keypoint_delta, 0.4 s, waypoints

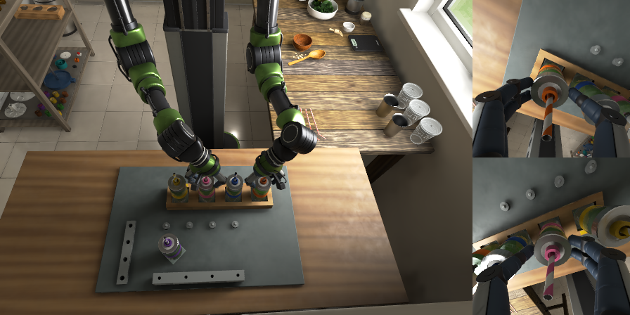R -49 805 376, 0 100 0, -97 0 24, 53, tips 0 -34 145, 12 34 146, -12 37 146. L 138 806 383, 0 100 0, -93 0 -36, 53, tips 0 34 144, 12 -36 146, -12 -36 146. Base. Camera 1808, 5 86 51, 100 -6 0

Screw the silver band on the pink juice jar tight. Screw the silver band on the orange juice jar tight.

R500463521509500497490500503t500495501i500506500m500502500 L500448517493500498507500502t500504500i500497500m500497500 B500500500
